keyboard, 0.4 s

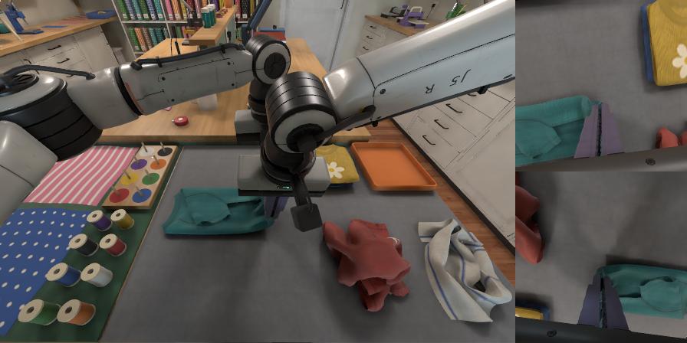R 30 350 223, -4 98 19, -100 -4 -1, 4. L 30 351 338, 6 100 0, 100 -6 1, 4. Base. Head 0 46. Camera 1258, 0 72 70, 100 0 0

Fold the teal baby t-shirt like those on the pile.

R> a38 r21 s1 j1 z2 L> a39 r21 w1 l2 z3
